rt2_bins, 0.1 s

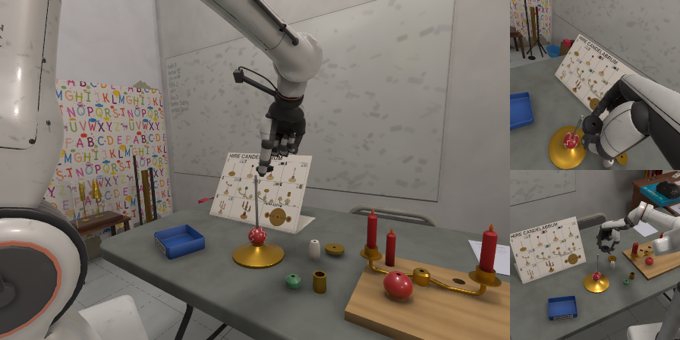R 548 241 273, -17 21 -96, 72 70 3, 23, tips 21 36 176, 21 96 178, 9 64 89, -14 60 80, -31 59 72. Base. Camera 127 -311 378, 57 81 -16, 82 -58 -3

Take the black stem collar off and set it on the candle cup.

0 129 111 119 128 128 127 242 128 128 128 128 128 128 128 128 128 128 128 128 128 128 128 128 128 128
